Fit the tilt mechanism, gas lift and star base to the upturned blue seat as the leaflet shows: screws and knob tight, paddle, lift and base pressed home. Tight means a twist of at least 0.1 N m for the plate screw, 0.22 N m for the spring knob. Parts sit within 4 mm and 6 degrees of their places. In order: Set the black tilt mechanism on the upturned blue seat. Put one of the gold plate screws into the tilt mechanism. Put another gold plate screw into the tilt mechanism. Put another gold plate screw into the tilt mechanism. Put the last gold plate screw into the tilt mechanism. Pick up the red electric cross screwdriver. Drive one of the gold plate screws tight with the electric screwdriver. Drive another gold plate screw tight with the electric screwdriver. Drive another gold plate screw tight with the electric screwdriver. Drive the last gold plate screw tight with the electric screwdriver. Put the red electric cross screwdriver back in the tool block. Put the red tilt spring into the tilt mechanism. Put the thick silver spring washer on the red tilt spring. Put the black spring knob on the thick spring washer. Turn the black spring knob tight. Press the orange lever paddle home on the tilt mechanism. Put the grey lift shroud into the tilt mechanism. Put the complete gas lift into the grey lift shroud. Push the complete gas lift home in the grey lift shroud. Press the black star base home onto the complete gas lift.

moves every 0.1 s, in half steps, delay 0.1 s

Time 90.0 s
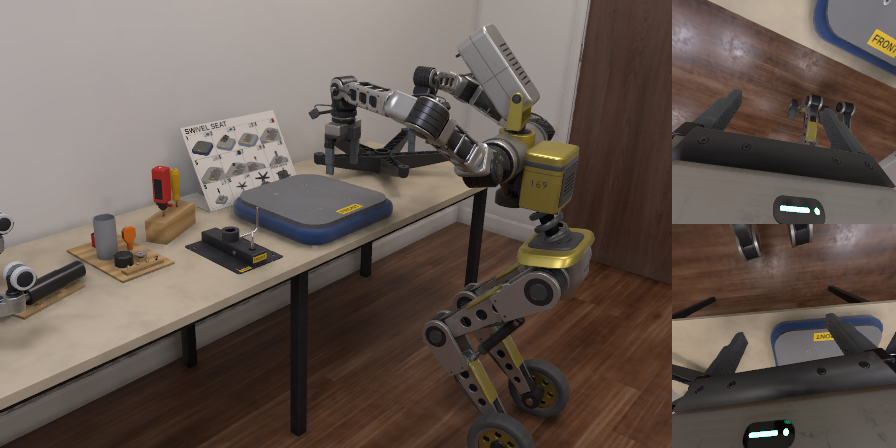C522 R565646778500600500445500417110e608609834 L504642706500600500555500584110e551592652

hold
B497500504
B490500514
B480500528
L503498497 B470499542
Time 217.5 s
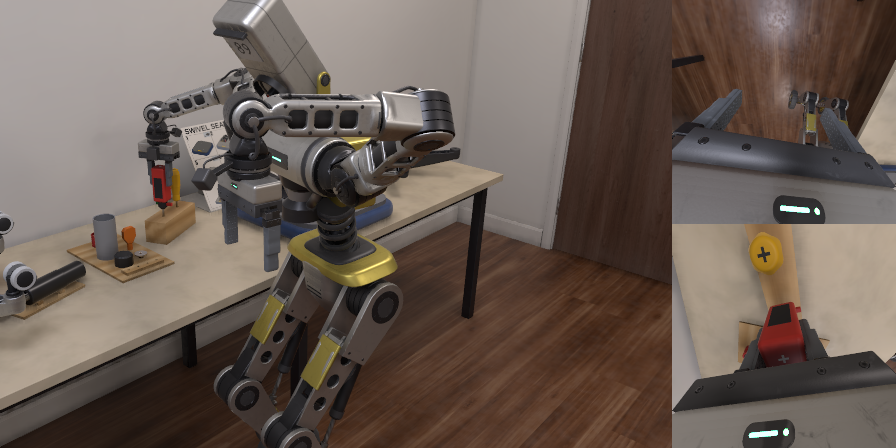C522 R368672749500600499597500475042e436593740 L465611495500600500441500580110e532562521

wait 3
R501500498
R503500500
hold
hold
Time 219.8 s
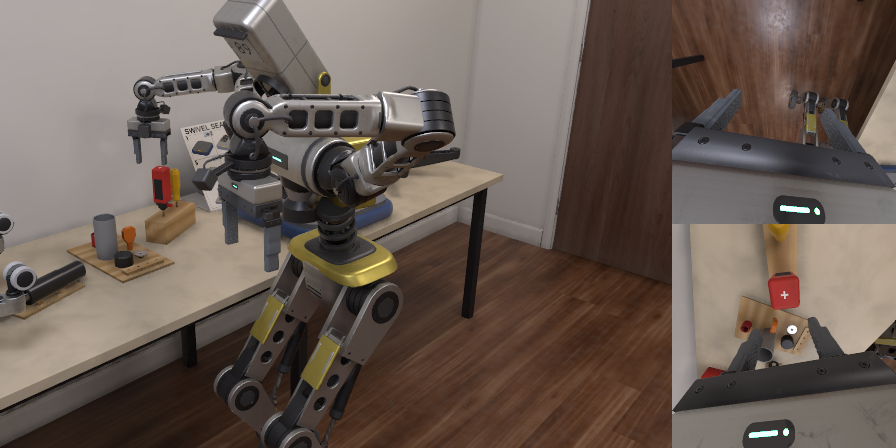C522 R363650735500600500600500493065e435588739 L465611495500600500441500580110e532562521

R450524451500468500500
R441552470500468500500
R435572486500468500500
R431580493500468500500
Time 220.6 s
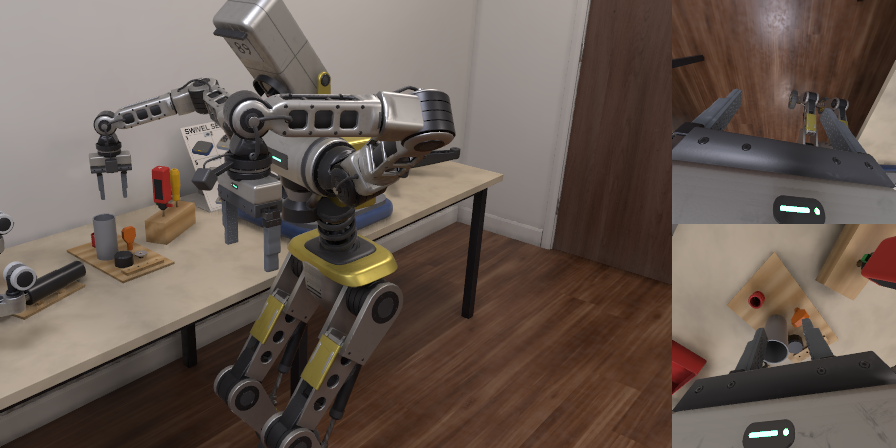C522 R336679726501600500591499541050e404602730 L465611495500600500441500580110e532562521

R433578495502470501500
R446564498502474501500
R463544497500482503500
R479524500500492503500
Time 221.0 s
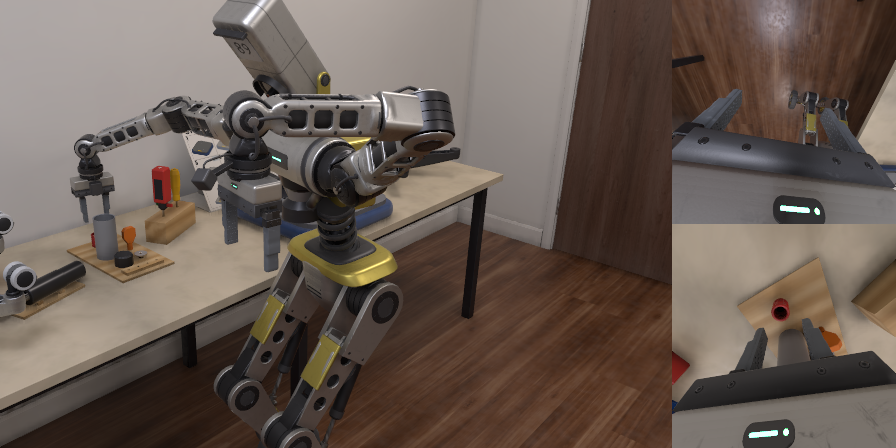C522 R324693724500600500581500558050e391612720 L465611495500600500441500580110e532562521

R492510501
hold
R500500500500500500500
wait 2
R503518503
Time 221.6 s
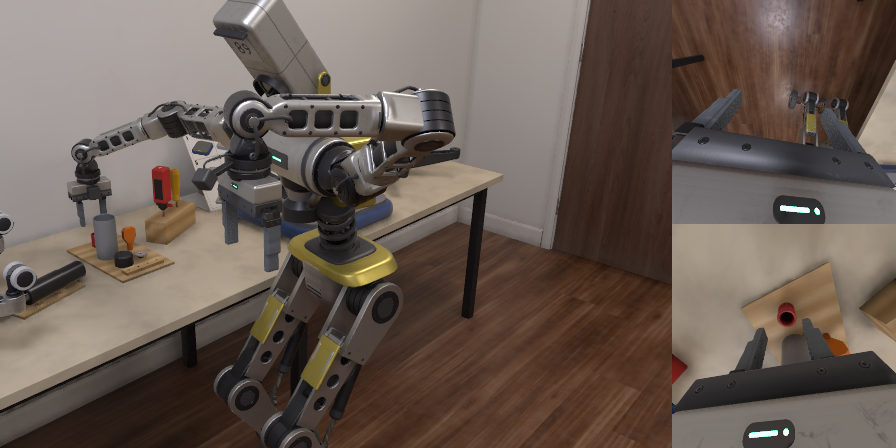C522 R323694724500600500581500559050e390613718 L465611495500600500441500580110e532562521

R506538505
R505554504
R503558503
R502548501
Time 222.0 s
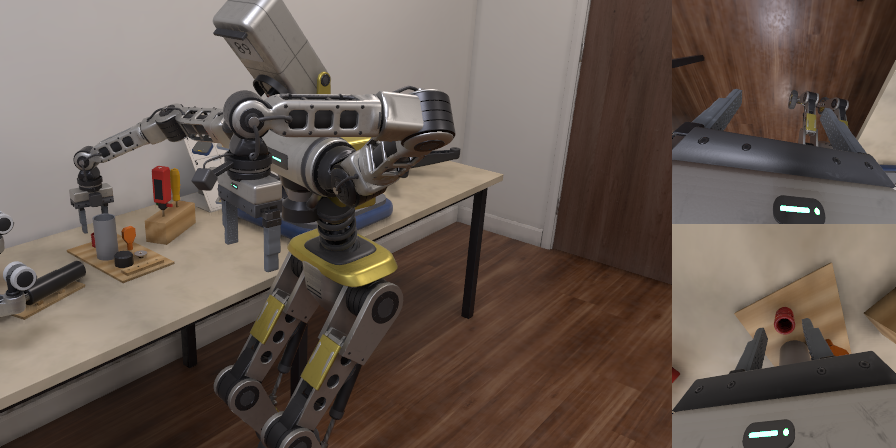C522 R324703725500600500581500559050e388618715 L465611495500600500441500580110e532562521

R500530500
R500514500
hold
hold
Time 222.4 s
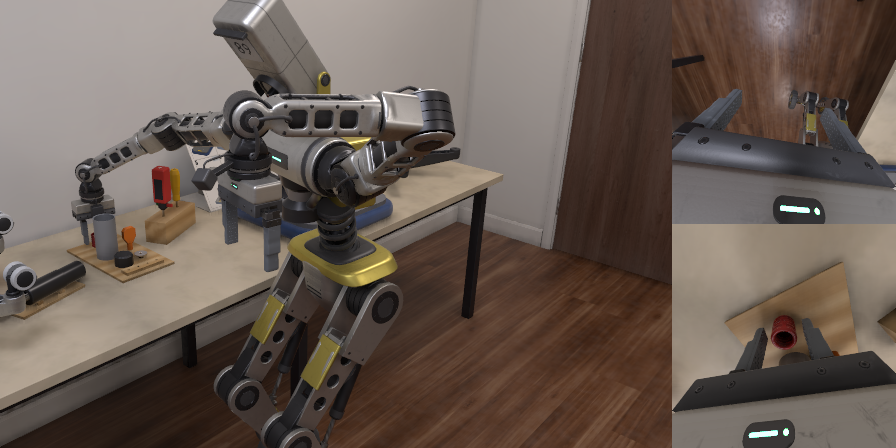C522 R324709725500600500581500559050e387621713 L465611495500600500441500580110e532562521

R500500500500502500460
R500500500500502500460
R500500500500500500460
R500500500500500500490
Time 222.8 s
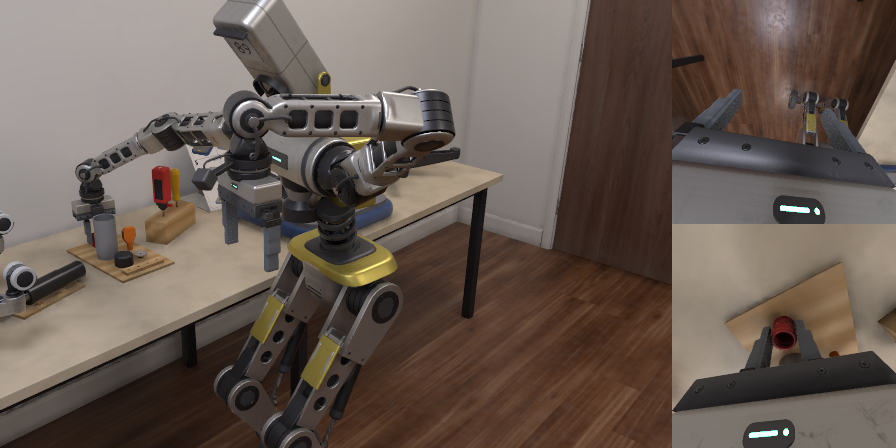C522 R324709725500600500581500558030e387620713 L465611495500600500441500580110e532562521

R500500500500500500490
R500500500500500500490
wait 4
R500488500
R500472500
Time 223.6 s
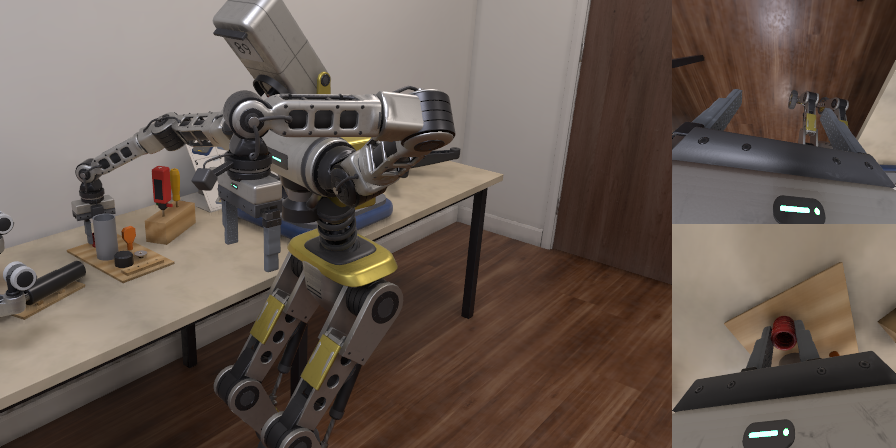C522 R324708725500600500581500558030e387620714 L465611495500600500441500580110e532562521

R505452510500502500500
R513436519500506500500
R524424537500512500500
R532418549500516500500
